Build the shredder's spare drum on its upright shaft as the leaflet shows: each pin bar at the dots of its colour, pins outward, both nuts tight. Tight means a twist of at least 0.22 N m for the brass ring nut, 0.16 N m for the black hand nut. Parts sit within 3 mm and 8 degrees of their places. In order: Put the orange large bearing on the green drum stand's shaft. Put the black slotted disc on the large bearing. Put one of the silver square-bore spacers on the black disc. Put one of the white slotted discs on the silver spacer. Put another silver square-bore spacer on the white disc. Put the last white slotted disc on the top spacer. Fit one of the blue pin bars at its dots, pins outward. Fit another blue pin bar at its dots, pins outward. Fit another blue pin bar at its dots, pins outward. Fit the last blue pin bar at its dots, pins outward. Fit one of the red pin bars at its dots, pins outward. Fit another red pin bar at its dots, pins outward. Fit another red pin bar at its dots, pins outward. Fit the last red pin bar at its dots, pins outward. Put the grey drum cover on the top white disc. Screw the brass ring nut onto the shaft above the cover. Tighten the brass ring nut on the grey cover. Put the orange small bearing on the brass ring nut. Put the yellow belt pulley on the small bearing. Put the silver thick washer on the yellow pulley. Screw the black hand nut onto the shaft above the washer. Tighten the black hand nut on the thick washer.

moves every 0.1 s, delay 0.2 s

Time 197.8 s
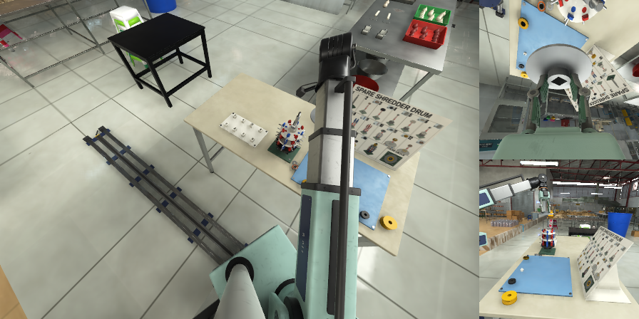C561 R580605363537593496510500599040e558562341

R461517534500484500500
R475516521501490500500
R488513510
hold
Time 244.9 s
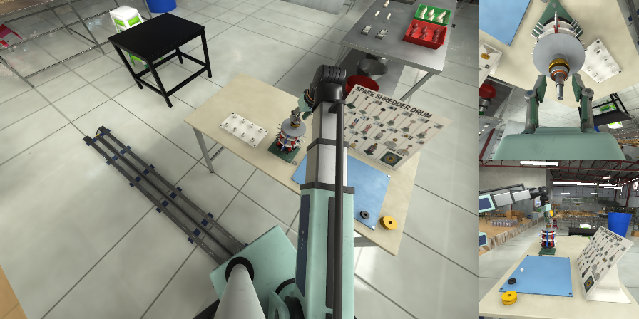C561 R564626376496597525401499487048e562578339

R548522453500485500500
R551526451500484500500
R551527450500483499500
R551527450500483499500
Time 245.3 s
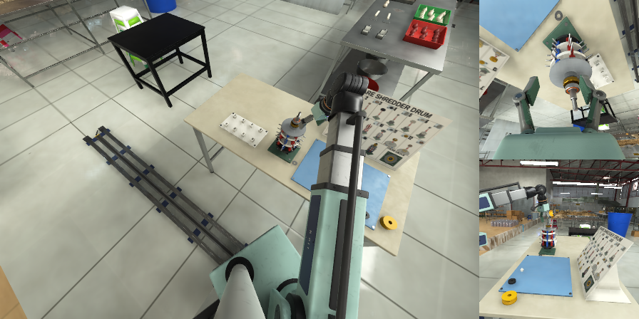C561 R576628364492597524404499474072e574580327

R551527450500483499500
R551528450500483500500
R552528450500483500500
R552527450500483500500
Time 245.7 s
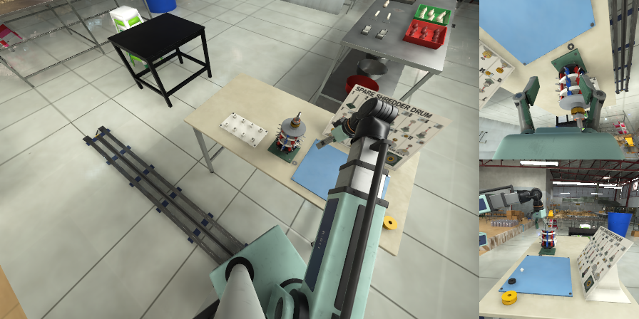C561 R594637347488597523411499455072e590588312

R552527450500484499500
R551527451500484499500
R551527450500483499500
R551527450499483499500
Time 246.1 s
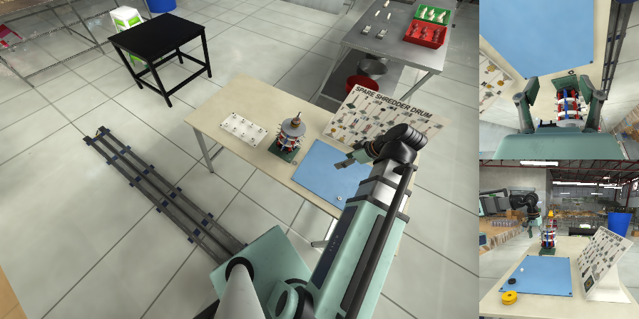C561 R612647329483596520422499438072e607596298

R552527450499483499500
R552528450499483499500
R552527450500483499500
R552527450500483499500
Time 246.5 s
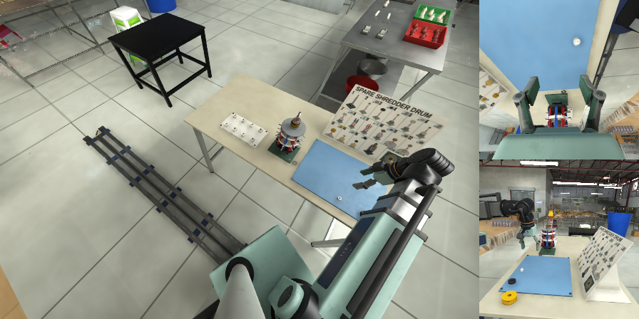C561 R629656312480596517436500423072e623604286

R552527451500483499500
R551528451499483500500
R550527452499484500500
R547525454499485499500
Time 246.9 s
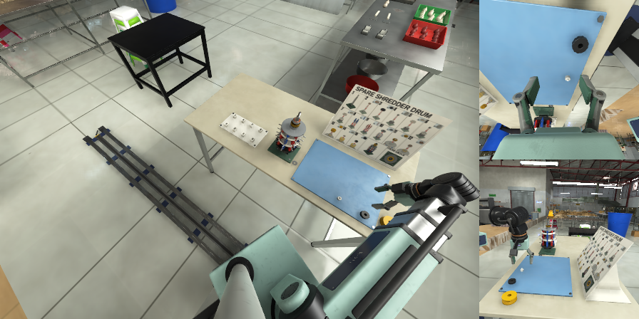C561 R647666295477596513453501412072e639612274

R538519464500488499500
R527514474500491499500
R515507486
hold
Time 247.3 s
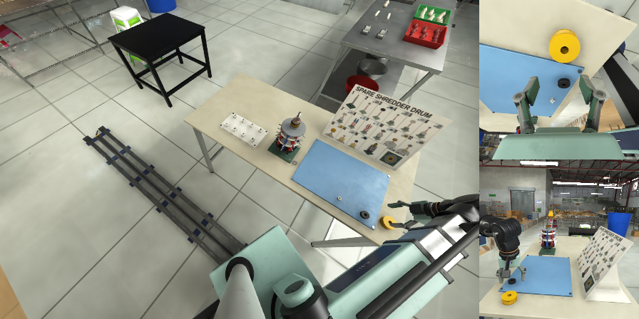C561 R663675279475596509470501405072e655619263

hold
hold
hold
hold
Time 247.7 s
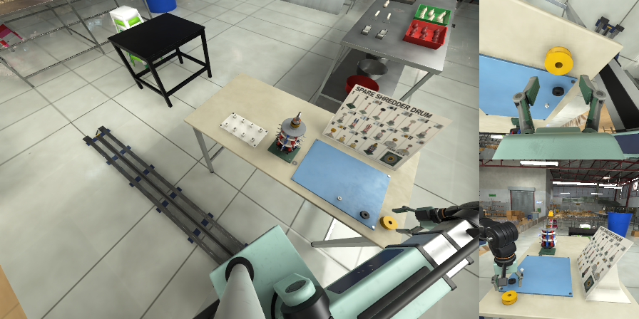C561 R667676275475597507474501404072e659621261

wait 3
R500505500
R500510500
R500518501499499500500
R500524501
R500526501
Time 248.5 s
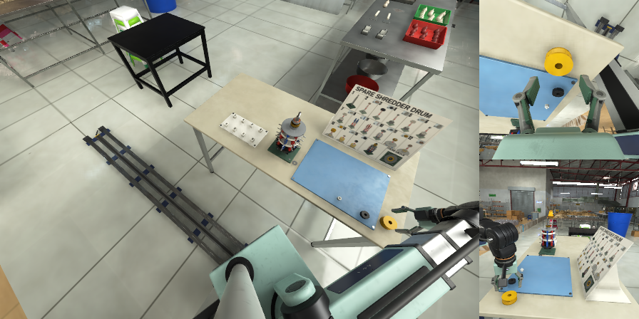C561 R667678275475597507474501404072e658622261

R500524500
R500517500
R500511500
hold
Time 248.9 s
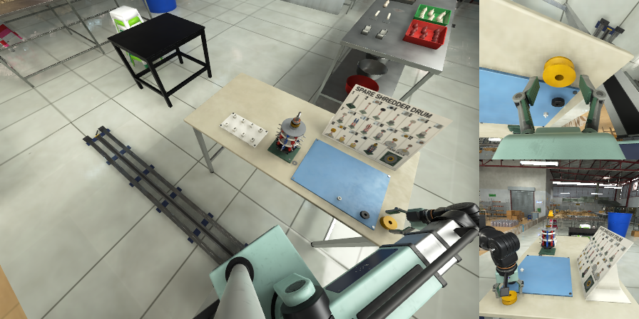C561 R667686276475597506474500403072e659629262

R500502500
hold
R500500500500500500460
R500500500500500500460
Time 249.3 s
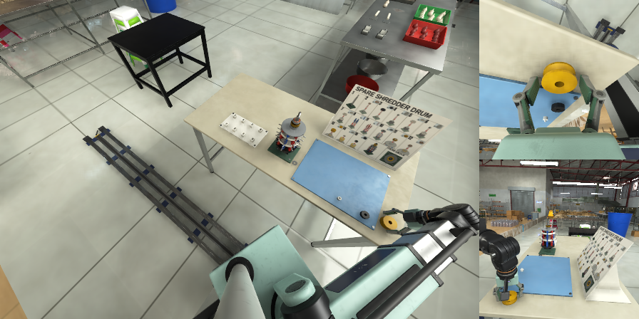C561 R667689276475597506474500403072e659631262

R500500500500500500460
hold
R500500500500500500460
R500500500500500500490
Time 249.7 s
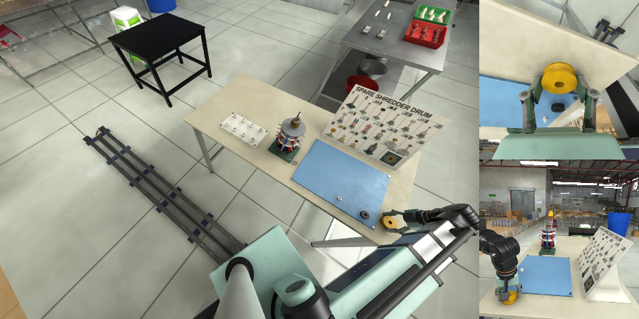C561 R667689276475597506474500403058e659631262

R500500500500500500490
R500500500500500500490
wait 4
R500494500
R499487501
R497475503
R493466508
R483460519501500499500
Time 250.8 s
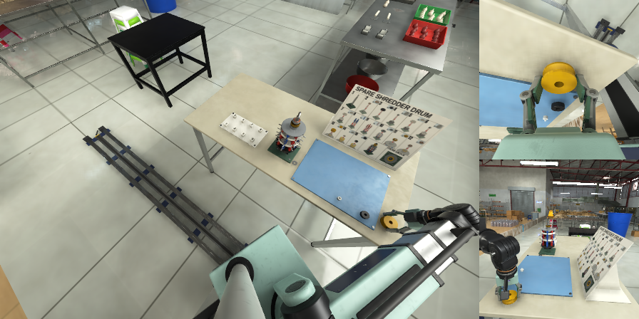C561 R667687276475597506474500403058e658630262

R473458530502500499500
R464458539502499498500
R459459544503499498500
R458459547503499498500
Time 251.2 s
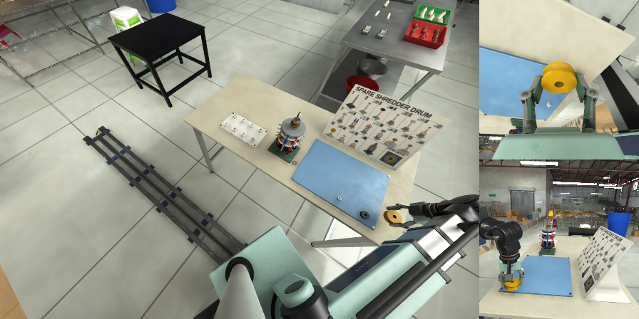C561 R662675281476597507474501403058e653619266

R457459547503499498500
R457459547503499498500
R457459547503500498500
R458460547503500498500
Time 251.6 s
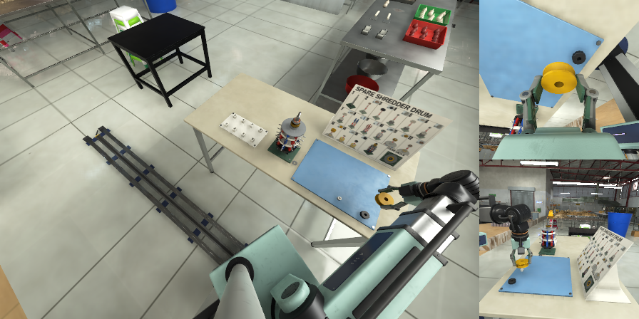C561 R648661297479597509476504403058e640607277

R458460547503499498500
R457460547503499499500
R457461548503499500500
R457462549
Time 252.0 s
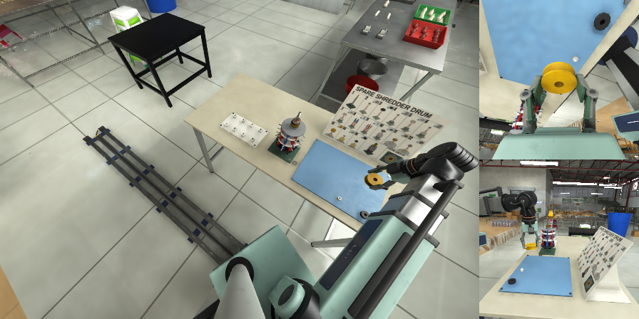C561 R633647313482598512476508403058e626596289

R457463549501498501500
R456464550500498502500
R456465550499498502500
R456466551499498503500
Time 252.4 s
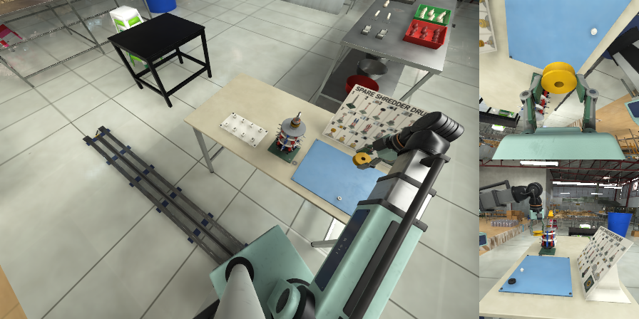C561 R618634330482597514478510403058e614585303

R456467551499498503500
R454469550499498503500
R451472548498498503500
R447477545498498503500
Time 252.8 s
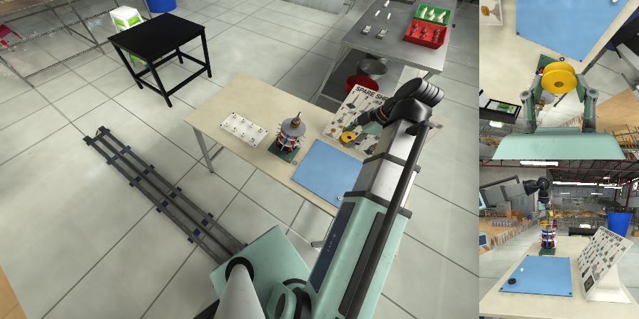C561 R603622348480597512480508402058e603574320

R444482542497497503500
R440487539497497502500
R439491537497497502500
R443496532497497502500
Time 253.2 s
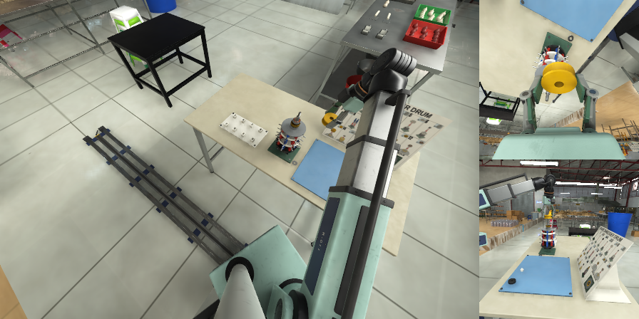C561 R585614364476597509482505402058e590567337

R453500526497497502500
R470505516
R485508508
R496506502
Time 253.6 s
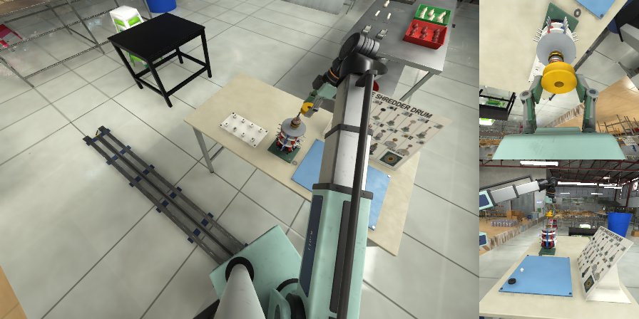C561 R566612375475597504486500401058e575565350

hold
hold
hold
hold
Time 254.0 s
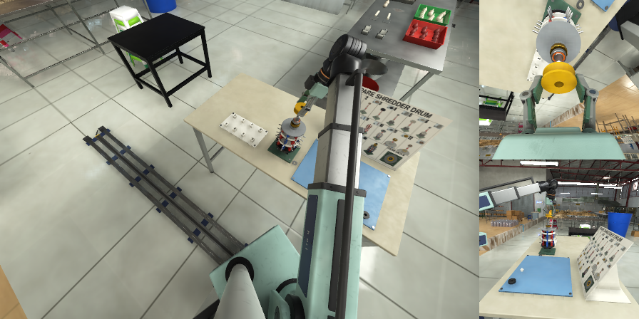C561 R562614377474596503487500401058e572567352

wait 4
R500503500
R500508500
R500514500
R500518499
R500517499
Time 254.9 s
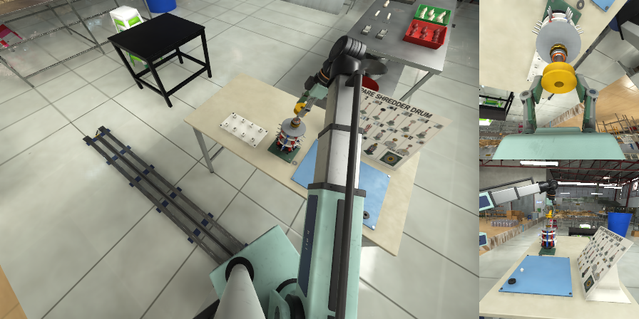C561 R562615377474596503487500401058e572568352

R500515500
R500512500
R500512500
R500511500
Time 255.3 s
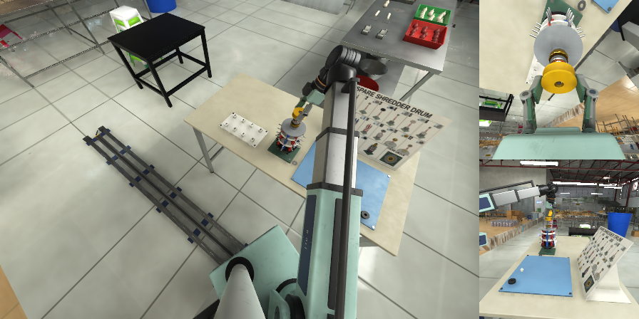C561 R562621377474596503487500401058e572573352

R500510500
R500507500
R500505500
hold
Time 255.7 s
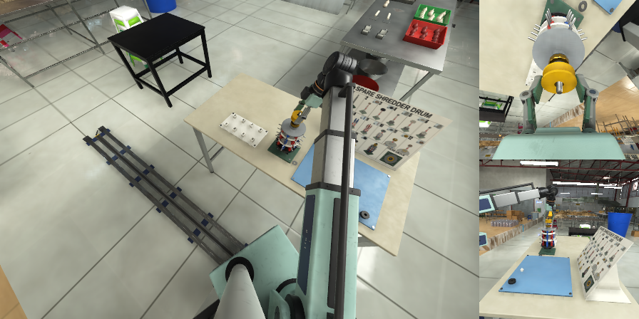C561 R562626377474596503487499401058e572577352

R500502500500500500512
hold
hold
hold
